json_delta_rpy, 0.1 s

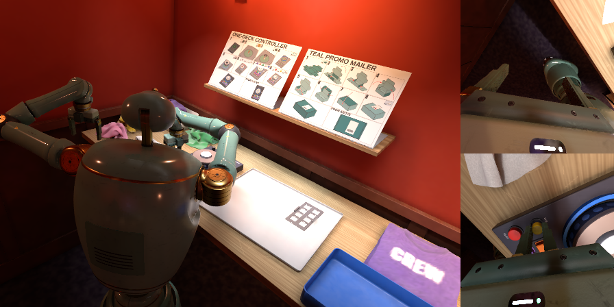R 524 43 78, 0 0 -100, 72 -69 0, 20. L 367 399 199, 0 1 -100, 0 -100 -1, 110. Base. Camera -673 -365 826, 87 10 -49, 18 -98 11

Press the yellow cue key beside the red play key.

{"right": {"position": {"x": -0.4, "y": -0.7, "z": -1.0}, "grip": 0.00}}
